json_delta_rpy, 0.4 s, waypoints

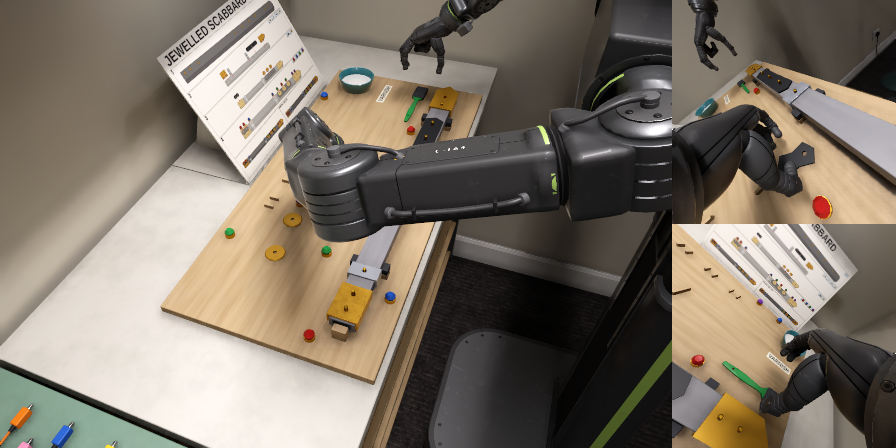R 431 -379 127, 0 1 -100, 100 1 0, 62, tips 13 1 104, 20 76 105, 5 77 105, -8 34 56, -18 33 50. L 451 -28 49, -19 4 -98, 22 98 0, 24, tips 13 -14 90, 13 -64 92, 5 -37 63, -9 -33 55, -18 -33 50. Base. Camera 190 703 744, 28 -64 -71, -93 -37 -3

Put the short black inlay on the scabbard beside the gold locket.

{"right": {"position": {"x": 0.1, "y": -0.3, "z": -0.2}, "grip": 0.78, "thumb": {"thumb_x": 0.0, "thumb_y": -0.7, "thumb_z": 0.0}, "index": {"index_x": 0.0, "index_y": 0.2, "index_z": 0.0}, "middle": {"middle_x": 0.0, "middle_y": -0.6, "middle_z": 0.0}, "ring": {"ring_x": 0.0, "ring_y": 0.0, "ring_z": -0.6}, "little": {"little_x": 0.2, "little_y": 0.0, "little_z": 0.1}}, "left": {"position": {"x": -0.2, "y": 0.0, "z": -32.0}, "rotation": {"roll": -0.1, "pitch": -0.1, "yaw": -0.1}, "grip": 0.26, "thumb": {"thumb_x": 0.0, "thumb_y": -2.0, "thumb_z": 0.0}, "index": {"index_x": 0.0, "index_y": 3.0, "index_z": 0.0}, "middle": {"middle_x": 0.0, "middle_y": -0.5, "middle_z": -0.3}, "ring": {"ring_x": -0.1, "ring_y": -0.1, "ring_z": 0.0}, "little": {"little_x": -0.3, "little_y": 0.5, "little_z": 0.7}}, "base": {"forward": 0.0, "left": 0.1, "turn_left": 0.0}}
